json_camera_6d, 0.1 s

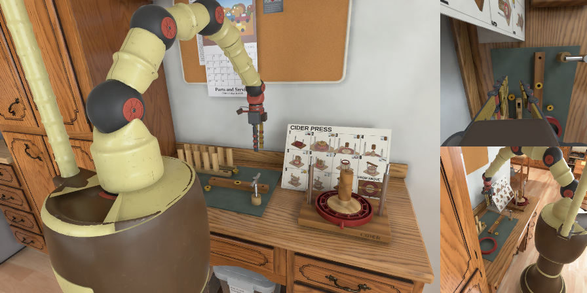R 177 -4 1282, 9 92 39, -41 39 -82, 28. Base. Camera 699, -9 -92 -39
{"arm": {"position": [0.177, -0.004, 1.282], "rotation": [0.909, 0.088, -0.408, -0.408, 0.393, -0.824], "gripper": 0.028}, "base": [0.000, 0.000, 0.000]}

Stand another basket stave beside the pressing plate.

{"arm": {"position": [0.135, -0.013, 1.317], "rotation": [0.910, 0.095, -0.404, -0.407, 0.396, -0.823], "gripper": 0.029}, "base": [0.000, 0.000, 0.000]}
